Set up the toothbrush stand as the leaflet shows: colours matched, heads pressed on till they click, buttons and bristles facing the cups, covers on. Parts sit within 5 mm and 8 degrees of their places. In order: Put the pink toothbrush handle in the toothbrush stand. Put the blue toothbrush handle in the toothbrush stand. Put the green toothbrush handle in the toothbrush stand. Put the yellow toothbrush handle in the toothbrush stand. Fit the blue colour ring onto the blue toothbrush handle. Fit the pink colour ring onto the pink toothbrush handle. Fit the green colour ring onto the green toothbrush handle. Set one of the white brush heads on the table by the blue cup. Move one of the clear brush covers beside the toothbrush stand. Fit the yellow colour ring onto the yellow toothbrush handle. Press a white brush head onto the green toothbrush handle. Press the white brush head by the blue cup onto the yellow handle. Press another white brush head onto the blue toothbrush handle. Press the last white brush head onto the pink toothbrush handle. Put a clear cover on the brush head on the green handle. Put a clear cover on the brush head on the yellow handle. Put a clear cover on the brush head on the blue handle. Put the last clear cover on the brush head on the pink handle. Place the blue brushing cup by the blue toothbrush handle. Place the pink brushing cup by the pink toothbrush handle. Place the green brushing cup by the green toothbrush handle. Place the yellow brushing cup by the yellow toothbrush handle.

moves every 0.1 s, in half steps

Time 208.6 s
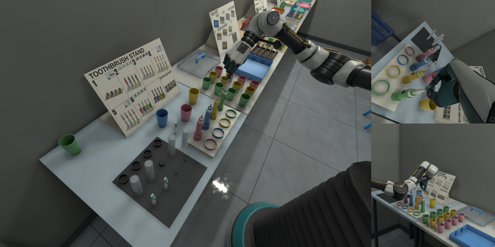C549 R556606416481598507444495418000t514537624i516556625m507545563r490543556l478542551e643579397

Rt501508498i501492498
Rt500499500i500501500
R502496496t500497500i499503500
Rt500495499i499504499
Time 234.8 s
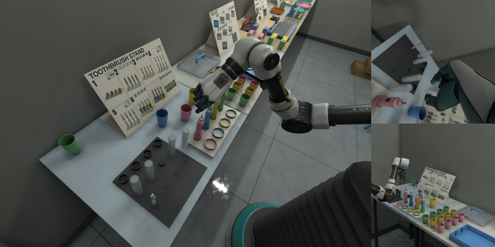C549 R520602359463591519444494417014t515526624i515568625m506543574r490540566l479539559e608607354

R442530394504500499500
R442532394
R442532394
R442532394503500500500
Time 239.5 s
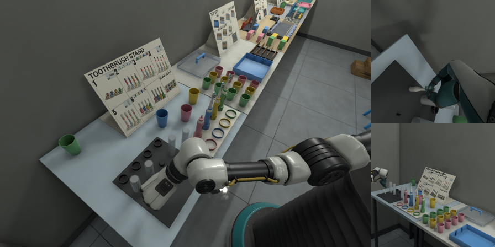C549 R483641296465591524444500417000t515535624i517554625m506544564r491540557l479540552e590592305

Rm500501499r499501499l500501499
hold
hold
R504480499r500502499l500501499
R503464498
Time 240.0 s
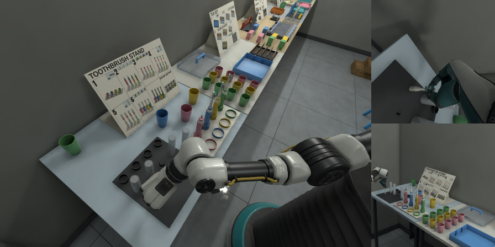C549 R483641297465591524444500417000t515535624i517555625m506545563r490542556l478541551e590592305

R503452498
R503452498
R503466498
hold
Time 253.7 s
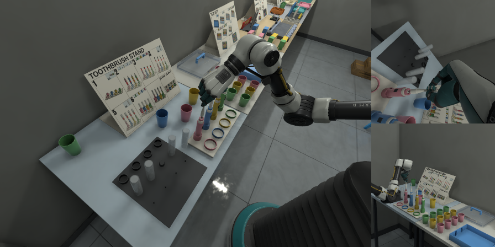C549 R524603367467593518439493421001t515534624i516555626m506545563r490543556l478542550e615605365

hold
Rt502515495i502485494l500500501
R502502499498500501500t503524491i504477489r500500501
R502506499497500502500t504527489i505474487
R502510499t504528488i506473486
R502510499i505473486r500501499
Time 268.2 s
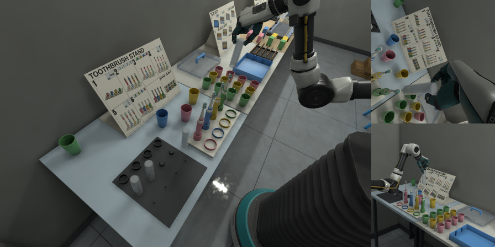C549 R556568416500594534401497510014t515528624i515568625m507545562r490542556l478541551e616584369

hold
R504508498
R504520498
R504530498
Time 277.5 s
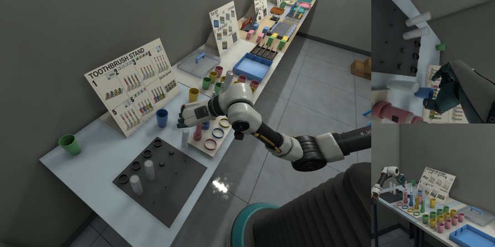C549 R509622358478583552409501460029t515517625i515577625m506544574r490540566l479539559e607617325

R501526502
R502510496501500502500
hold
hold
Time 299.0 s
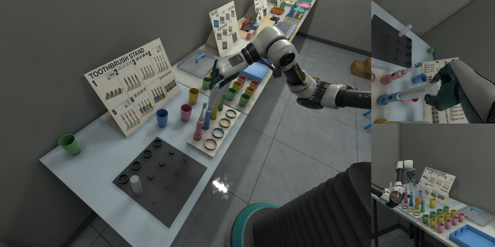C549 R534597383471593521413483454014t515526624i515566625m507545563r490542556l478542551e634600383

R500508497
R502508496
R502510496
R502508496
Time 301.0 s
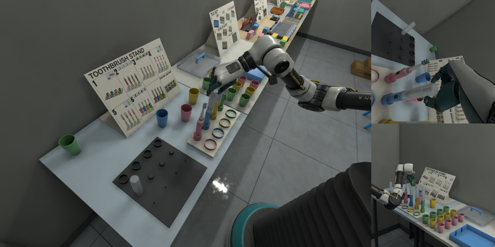C549 R534604383472594520413484454023t515520625i515573626m507544565r490542556l478541552e636602382

Rt500499500m500499507r500499504l500499504
Rm500500506r500500502l500500502
Rr500501504l500500502
R500494497t500497500i500502500
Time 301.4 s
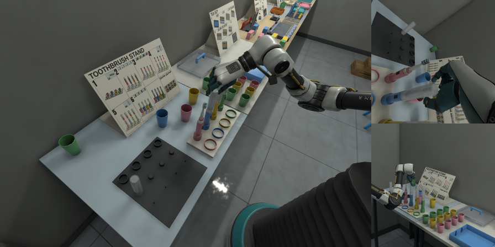C549 R534604383472594520413484454025t515519625i515575626m507543573r490541562l478540556e636602382

R500478497
R499462496i500502500r500500502l500500502
R496446491501500502500
R485446479504500502500r500499501
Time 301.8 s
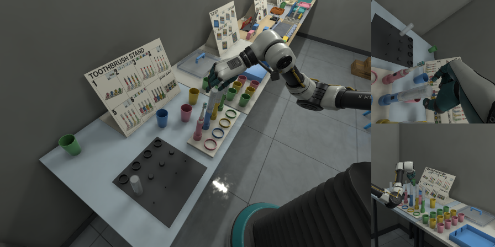C549 R534599383472594520413484454029t515516625i515577626m507543574r490541565l478539558e633601382

R461456457508500501500r500499501l501500501
R438474434512502499500
R423494415513502498500
R418508409516500498500
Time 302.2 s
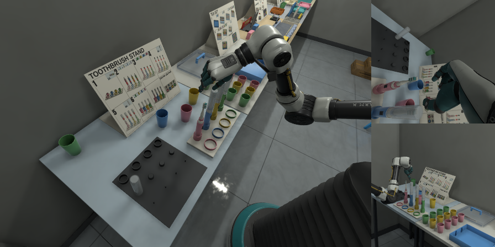C549 R526594375471593525413485453029t515516625i515577626m507543574r490540566l479539559e613606363

R423524413517500500500
R433536423516500501500
R454546444513502500500
R473544467
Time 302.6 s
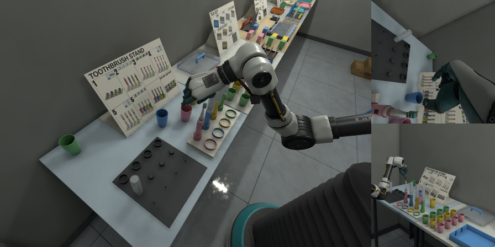C549 R511600359472590534413491452029t515516625i515577626m507543574r490540566l479539559e602608339

R492530486504500499500
hold
hold
hold
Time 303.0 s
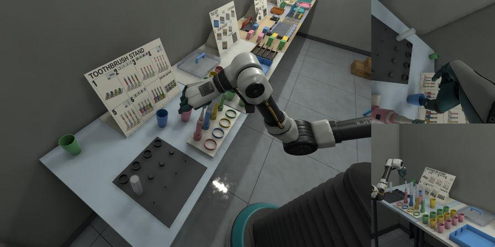C549 R509604358472589536413492452029t515516625i515577626m507543574r490540566l479539559e602610336

B501500502
R500496497 B504497513
B510492530
B516488547
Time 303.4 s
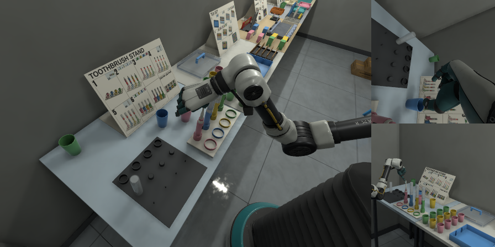C549 R505604353471589535414492449029t515516625i515577626m507543574r490540566l479539559e598609335

B519487554
B518488551
B513491538
B506496519
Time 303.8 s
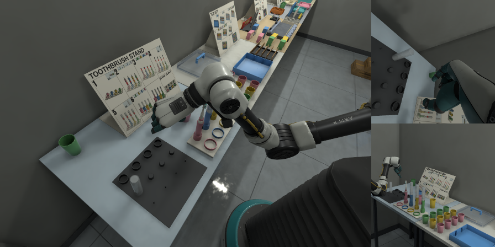C549 R487605336467589530422492438029t515516625i515577626m507543574r490540566l479539559e584609330

hold
hold
hold
hold
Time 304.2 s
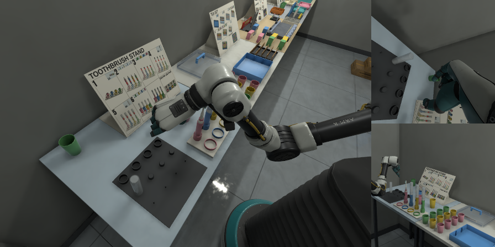C549 R489603334466589530423492437029t515516625i515577626m507543574r490540566l479539559e583610330

hold
hold
hold
hold
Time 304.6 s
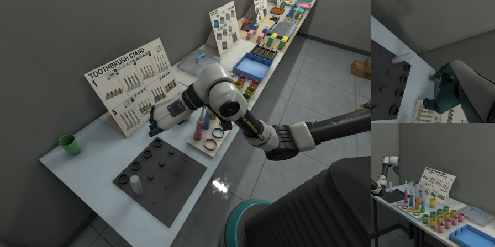C549 R488604335466589530423492437029t515516625i515577626m507543574r490540566l479539559e583609330

hold
hold
hold
R491502482503500501500
R480510463505500502500
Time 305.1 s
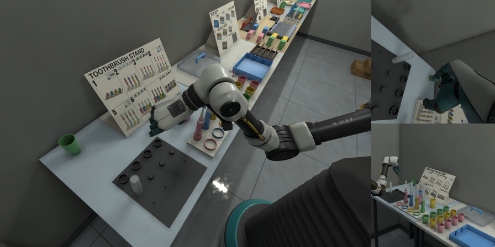C549 R487604335466589530423492437029t515516625i515577626m507543574r490540566l479539559e583609329

R462520436508500503500
R452528419512500503500
R444536407514500502500
R443540405517500503500
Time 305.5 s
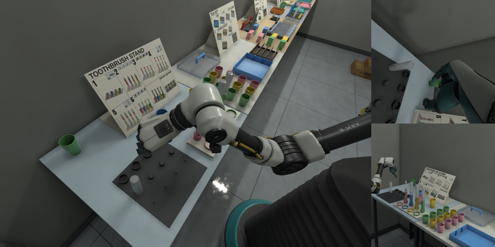C549 R479610321466587536423496437029t515516625i515577626m507543574r490540566l479539559e581606315

R446548413515502504500
R455552422513500505500
R469552446509500505500
R484546468506500504500
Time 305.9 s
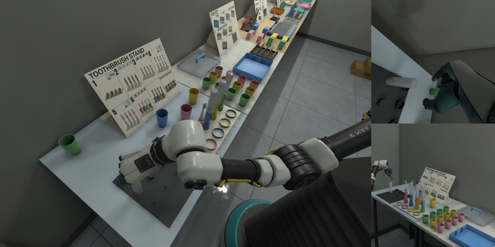C549 R470618308465583543423500437029t515516625i515577626m507543574r490540566l479539559e579601304

R495530489
hold
hold
hold
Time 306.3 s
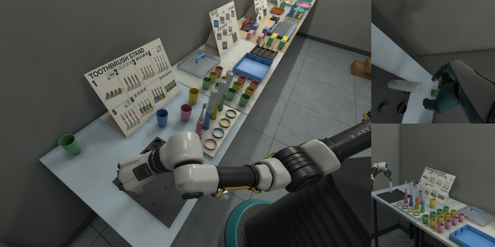C549 R468624306464582545422500437029t515516625i515577626m507543574r490540566l479539559e580601304

R504518498
R504540498
R504556500
R502548499
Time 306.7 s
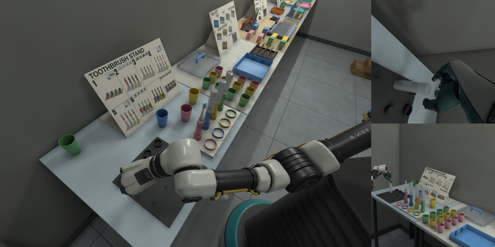C549 R469631306464582545422500437029t515516625i515577626m507543574r490540566l479539559e581603304

R502528499
R502510499
hold
Rt500506500i500494500
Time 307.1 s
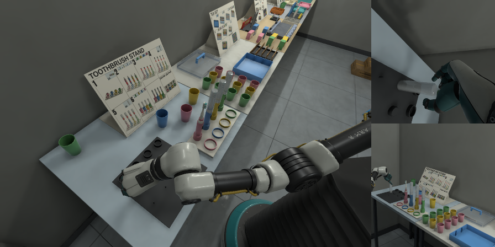C549 R469634306464582545422500437029t515516625i515577626m507543574r490540566l479539559e581604304

hold
Rt500506500i500494500
Rt500505500i500493500
Rt500505500i500493500
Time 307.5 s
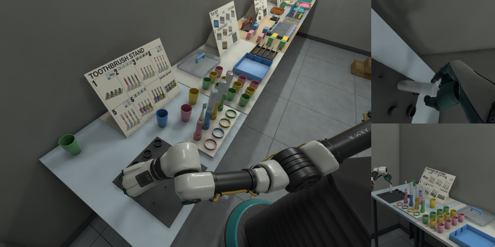C549 R469634306464582545422500437017t515524625i515568626m507543574r490540566l479539559e581604304

Rt500506500i500493500
Rt500506500
Rt501505499i501494499r500500499
Rt501508497i502490497m500500498r500500497l500500498
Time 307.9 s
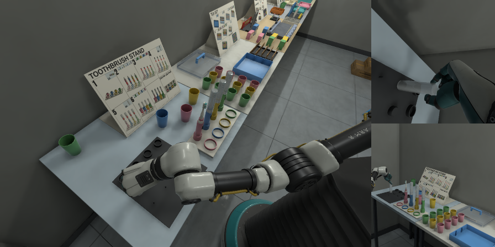C549 R469634306464582545422500437014t515526625i515566626m507543574r490540566l479539559e581604304

Rt501512496i502486495m500500497
Ri502487496m500500497r500500497l501500497
Ri502489497m500500497r500500497
Rm500500497r500500497l501501498
Rm500500497r500500497l500500498
hold
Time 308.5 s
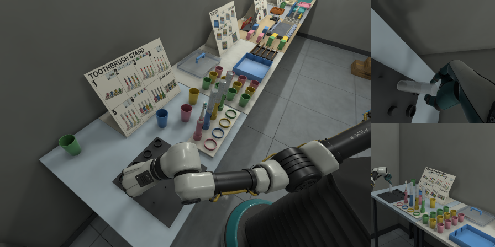C549 R468634306464582545422500437013t515526624i516565626m507544569r490540561l479540555e581604304

Rm500500497r500501497l500500498
R503486496
R503470496m500500497r500501498l500501498
R506446504
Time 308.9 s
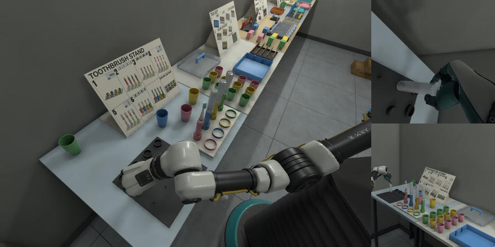C549 R469631306464582545422500437013t515526624i516565626m507544565r490541558l478540552e581604304

R516428514t501512497m500501498r500501498l500501498
R531416532
R549414550
R563414565r499502499l500501500
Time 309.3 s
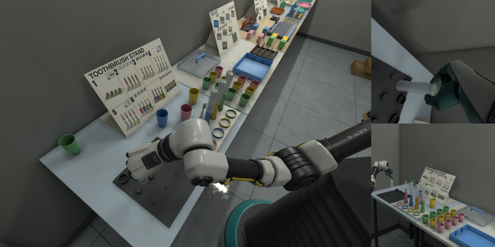C549 R475617313463582544422499437014t515526624i516565626m507545563r490542556l478541551e582605306

R571418572
R573422576
R573424578
R573426578
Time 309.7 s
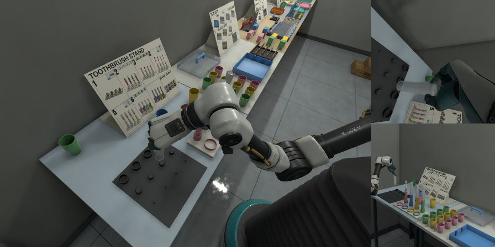C549 R486604325463582544422499437014t515526624i516565626m507545563r489543556l478542551e584609314

R575426577
R576426579
R573424578
R573426578499500498500
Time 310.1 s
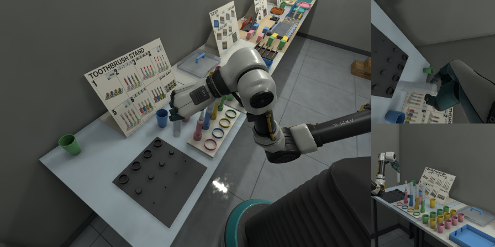C549 R501589341463582544423499437014t515526624i516565626m507545563r489543556l478542551e584610328

R573424578
R574426580
R574428579
R572436574
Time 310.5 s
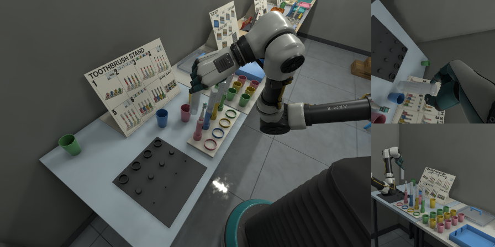C549 R515576356463582544423499437014t515526624i516565626m507545563r489543556l478542551e585605353

R562452563
R552466552
R538488537t502512498
R527508523
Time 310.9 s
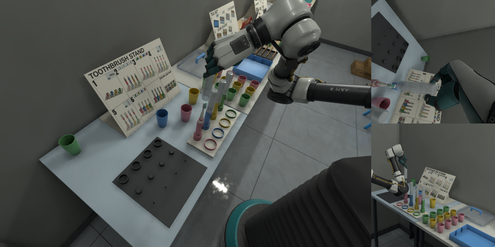C549 R524572366464582545422500437014t515526624i516565626m507545563r489543556l478542551e599594382

R512516507
hold
hold
hold
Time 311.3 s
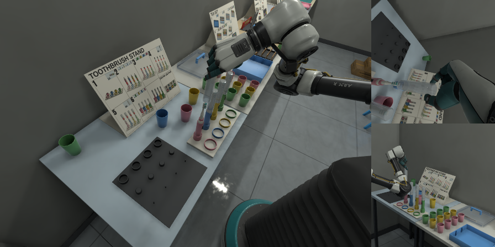C549 R525574367464582544423500437014t516526625i516565626m507545563r489543556l478542551e607590390

hold
hold
hold
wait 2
R500510496
